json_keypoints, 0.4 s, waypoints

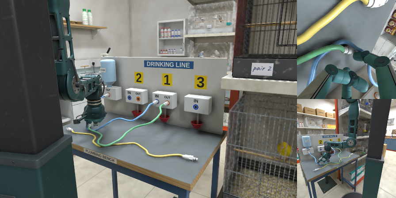R 433 89 885, 59 35 -73, 63 36 68, 37, tips 0 30 107, 21 12 152, -22 13 152. Base. Camera -443 -371 1236, 95 21 -24, 21 -98 -2
{"arm": {"points": [362.4, 47.5, 972.1, 415.3, 78.9, 865.3, 451.0, 99.5, 904.0], "thumb": [0.0, 29.8, 106.7], "index": [21.2, 12.2, 152.5], "middle": [-22.0, 12.7, 152.1]}, "base": [0.0, 0.0, 0.000]}

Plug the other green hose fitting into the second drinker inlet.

{"arm": {"points": [338.8, 34.3, 982.8, 390.5, 64.6, 874.8, 427.5, 86.8, 914.7], "thumb": [0.0, 29.7, 106.7], "index": [23.8, 13.8, 152.5], "middle": [-22.5, 13.0, 152.2]}, "base": [-0.1, 0.0, 0.000]}
